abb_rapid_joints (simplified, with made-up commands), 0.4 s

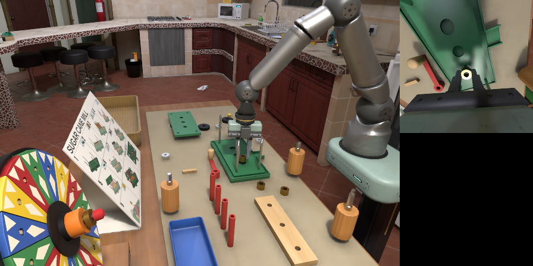R joints 3 27 -6 114 16 40 85, 505 -31 65, 4 13 -99, -96 27 0, 23. Torso joints 506. Base. Camera 848 803 592, -20 -87 -45, -98 22 1
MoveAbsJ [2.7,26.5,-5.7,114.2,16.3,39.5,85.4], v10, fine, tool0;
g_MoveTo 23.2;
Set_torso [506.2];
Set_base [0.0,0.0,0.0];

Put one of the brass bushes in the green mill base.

MoveAbsJ [2.8,26.8,-5.6,114.3,16.3,39.1,85.2], v10, fine, tool0;
g_MoveTo 0.0;
